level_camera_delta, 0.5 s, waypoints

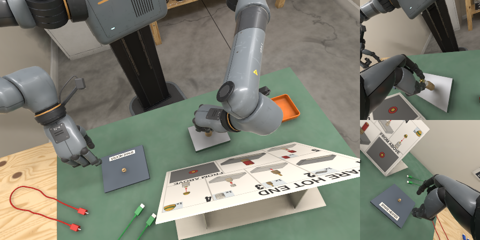R -301 510 172, 1 100 -5, 43 -5 -90, 24, tips 17 18 123, 26 74 125, 6 44 75, -13 41 67. L 22 567 267, -6 100 3, 89 6 -45, 0, tips 17 -34 123, 24 -57 124, 6 -44 64, -14 -42 57. Base. Camera 653, -10 88 46, 99 11 0

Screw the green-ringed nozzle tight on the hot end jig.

R500500500500500500501t500500500i500500500m500500500r500500500 L499501500501515500500t501488497i499513495m500501501r500500500 B500500500
